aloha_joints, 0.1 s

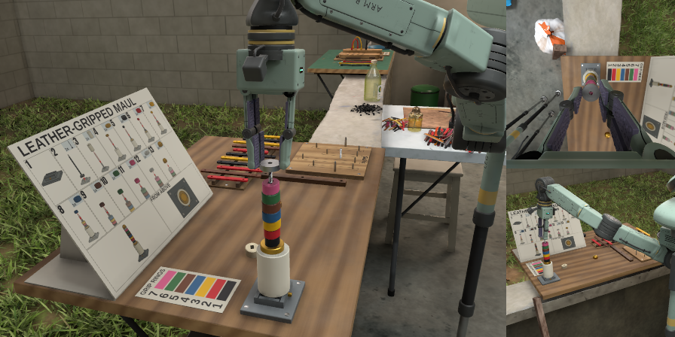R joints -67 121 84 55 73 109 -62, 712 361 257, 4 11 -99, 94 -33 0, 29. Torso joints 607. Base. Camera 735 983 492, 0 -92 -38, -100 1 -4
[-1.168, 2.111, 1.462, 0.954, 1.276, 1.902, -1.089, 0.24, 0.607, 0.000, 0.000, 0.000]

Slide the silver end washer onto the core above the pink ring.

[-1.169, 2.110, 1.462, 0.957, 1.276, 1.901, -1.090, 0.19, 0.607, 0.000, 0.000, 0.000]
